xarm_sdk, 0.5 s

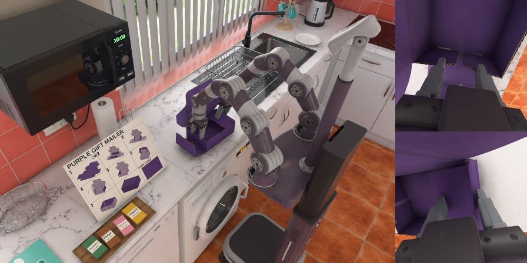R 507 -75 995, 20 26 -94, -3 -96 -27, 54. L 496 129 998, 3 0 -100, -100 3 -3, 53. Base. Camera -305 1007 2137, 49 -54 -69, -72 -69 2
right.set_servo_cartesian([507.3, -74.7, 994.7, -163.8, -10.5, -4.7])
right.set_gripper_position(485)
left.set_servo_cartesian([496.0, 129.1, 997.6, -178.3, 0.2, -91.6])
left.set_gripper_position(480)
base.move(0.0, 0.0, 0.0)

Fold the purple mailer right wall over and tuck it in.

right.set_servo_cartesian([508.7, -74.6, 975.6, -176.5, -12.9, -2.1])
right.set_gripper_position(423)
left.set_servo_cartesian([494.8, 130.4, 987.4, -179.3, 0.3, -91.3])
left.set_gripper_position(494)
base.move(0.0, 0.1, 0.0)
